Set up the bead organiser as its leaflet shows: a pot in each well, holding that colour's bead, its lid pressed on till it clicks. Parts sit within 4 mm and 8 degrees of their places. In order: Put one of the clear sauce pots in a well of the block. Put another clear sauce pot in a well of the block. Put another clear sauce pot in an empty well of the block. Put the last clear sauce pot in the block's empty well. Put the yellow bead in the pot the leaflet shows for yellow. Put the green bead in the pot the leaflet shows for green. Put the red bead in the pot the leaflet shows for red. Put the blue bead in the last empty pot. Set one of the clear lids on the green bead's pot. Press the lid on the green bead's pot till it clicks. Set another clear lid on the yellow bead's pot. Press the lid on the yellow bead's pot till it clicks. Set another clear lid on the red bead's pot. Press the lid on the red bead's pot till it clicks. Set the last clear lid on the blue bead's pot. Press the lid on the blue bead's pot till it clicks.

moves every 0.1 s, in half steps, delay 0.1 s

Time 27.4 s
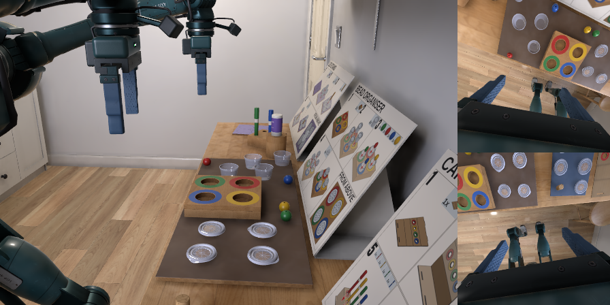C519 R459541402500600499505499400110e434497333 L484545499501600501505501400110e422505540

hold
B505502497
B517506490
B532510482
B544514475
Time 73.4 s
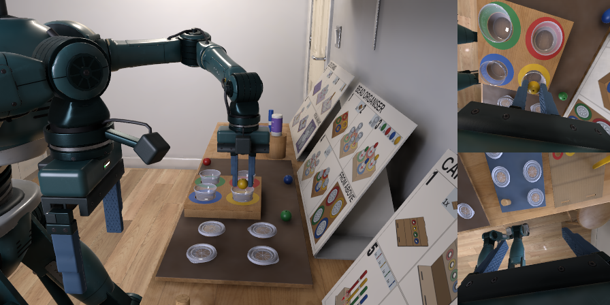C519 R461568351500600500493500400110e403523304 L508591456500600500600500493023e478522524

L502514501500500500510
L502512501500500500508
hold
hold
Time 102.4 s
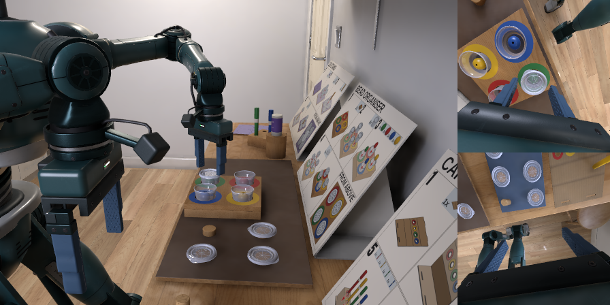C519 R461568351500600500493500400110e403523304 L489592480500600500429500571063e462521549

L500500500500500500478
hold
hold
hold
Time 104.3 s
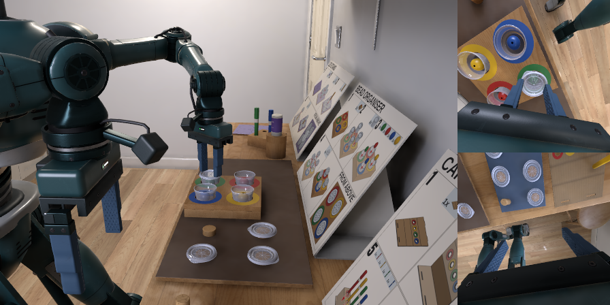C519 R461568351501600500493500400110e403523304 L489594479501600500429500571041e462522548

L499458477
L498440447e527468465
L496456412e550470431
L499480386e562480404
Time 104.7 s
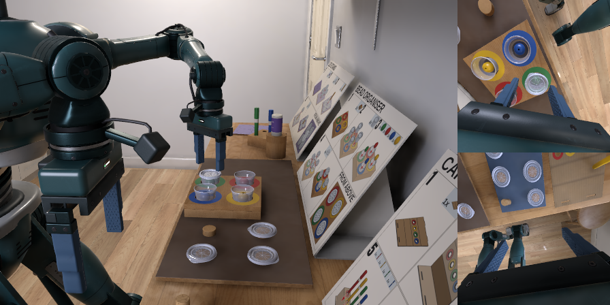C519 R461568351501600500493500400110e403523304 L489586474500600500429500571065e465519545

L498498375502500501500
L497504372
L497512372
L499518373
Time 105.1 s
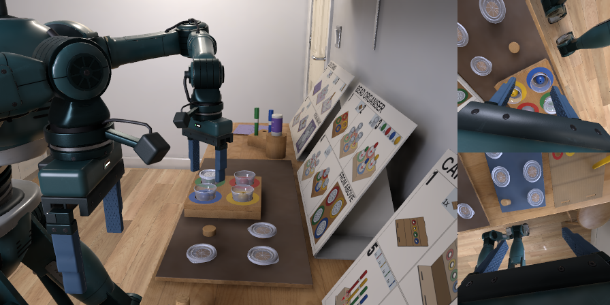C519 R461568351500600500493500400110e403523304 L488584449500600501429499571071e478517522

L498526375
L497536381
L499548394
L500554414
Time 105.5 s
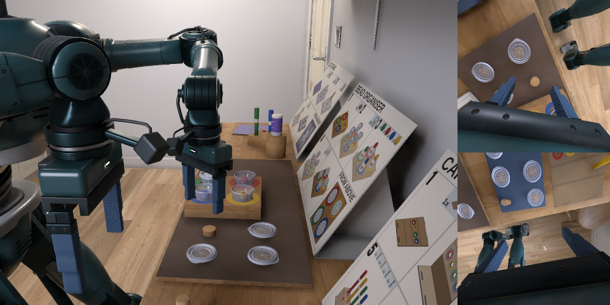C519 R461568351500600500493500400110e403523304 L488589422499600501429499571071e483521496

L500548444
L501538469
L504522488
L503510499
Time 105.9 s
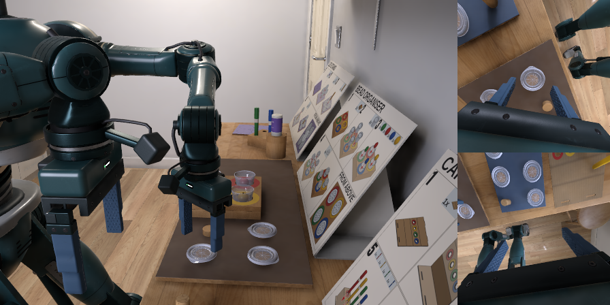C519 R461568351500600500493500400110e403523304 L487599408499600500429499571071e482528482

hold
hold
L500512500
L498524499500500500493
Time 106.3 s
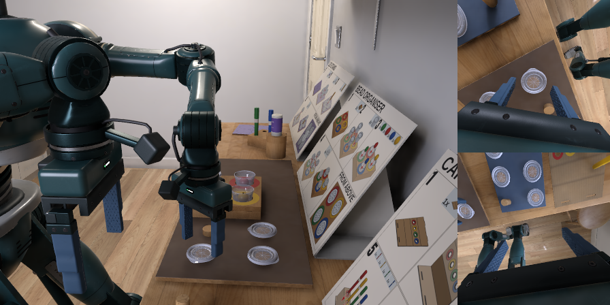C519 R461568351500600500493500400110e403523304 L488600408500600500429500571071e482528481

L498528499
L498524499
L500514500
hold
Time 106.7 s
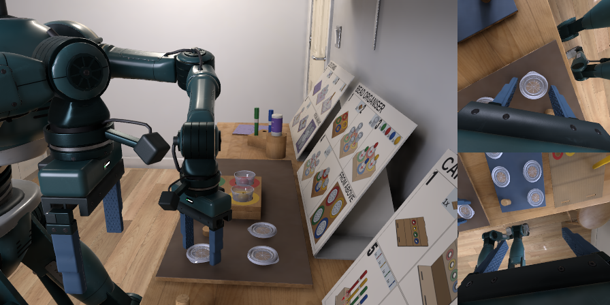C519 R461568351500600500493500400110e403523304 L487605408500600500430500571064e481531481

hold
L500500500500500500487
hold
hold
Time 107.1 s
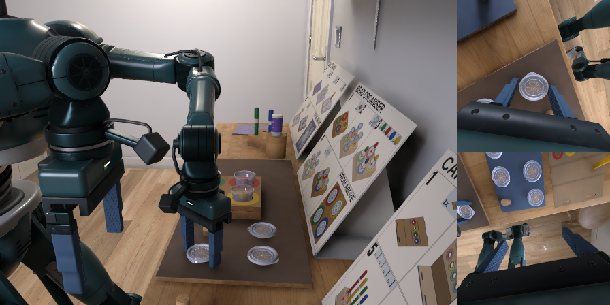C519 R461568351500600500493500400110e403523304 L487606408500600500430500571057e481532481

L500500500500500500493
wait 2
L500484500
L502466505500498500500
L510448523500494500500
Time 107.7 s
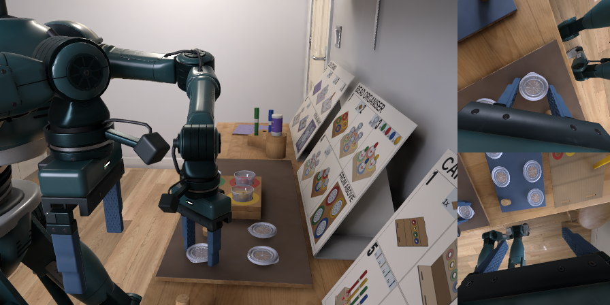C519 R461568351500600500493500400110e403523304 L487605408500600500430500571055e481531481

L519440541500490500500
L531444566500484500500
L537454585500480500500
L542468596500478500500e499472592
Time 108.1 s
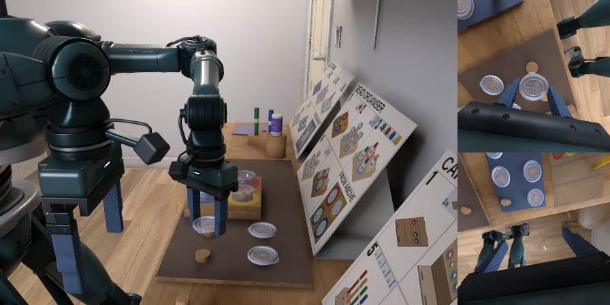C519 R461568351500600500493500400110e403523304 L491593416500600500424500566055e483524490

L545478600502478501500e493476591
L545490600502478501500
L543496599502478501500
L539504590500482500500
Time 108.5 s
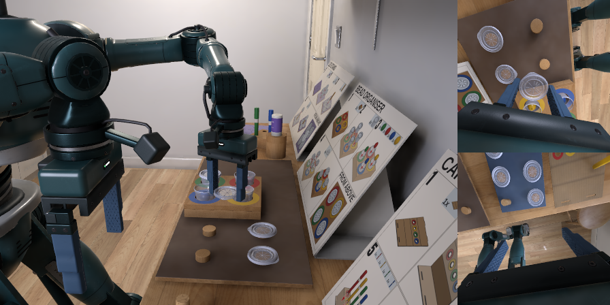C519 R461568351500600500493500400110e403523304 L501588437500600500415500552055e481519510

L533508576500488500500
L524512553502492501500
L516512533
L508508515
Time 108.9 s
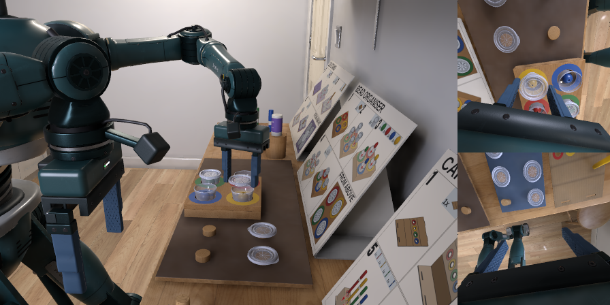C519 R461568351500600500493500400110e403523304 L507589454500600500410500543055e478520522

hold
hold
hold
L498514499
L497526501498500499500
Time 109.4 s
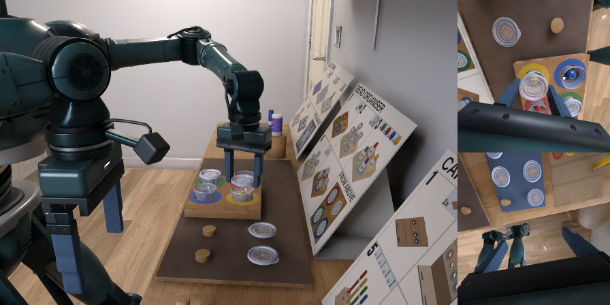C519 R461568351500600500493500400110e403523304 L508590456500600500410500543055e478521523

L497526501
L499516502
L500510500
L500506500500500500510
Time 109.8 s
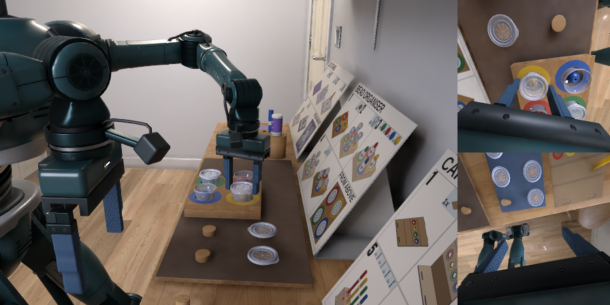C519 R461568351500600500493500400110e403523304 L508595456500600500410500543055e478523524

L500504500500500500509
hold
hold
hold
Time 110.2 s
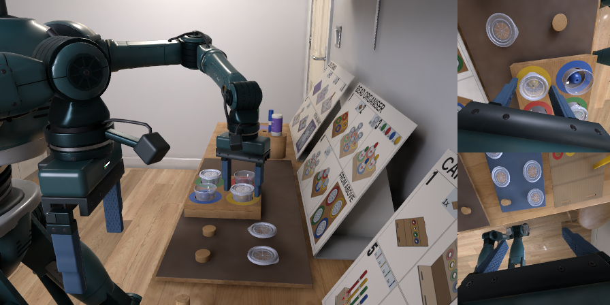C519 R461568351500600500493500400110e403523304 L508596456500600500410500543064e478524523

hold
L500486500
L500474500
L500476500
L500490500
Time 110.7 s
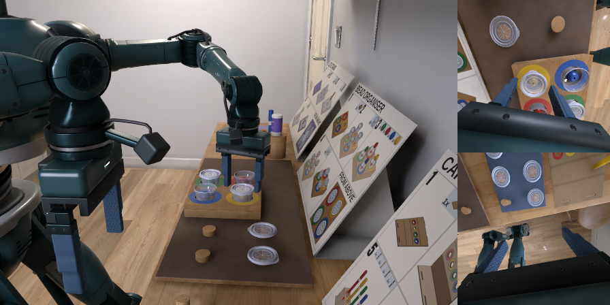C519 R461568351500600500493500400110e403523304 L508592456500600500410500543064e478522524

hold
hold
L500500500500500500478
hold
hold
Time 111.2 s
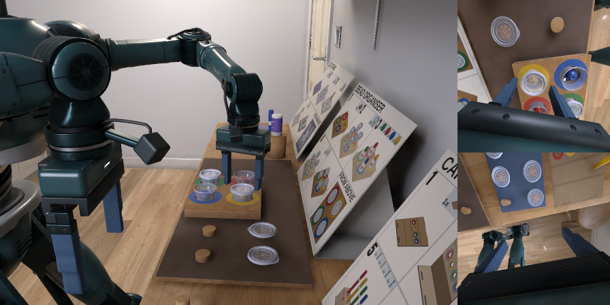C519 R461568351500600500493500400110e403523304 L508592456500600500410500543064e478522524

hold
hold
hold
L500504500
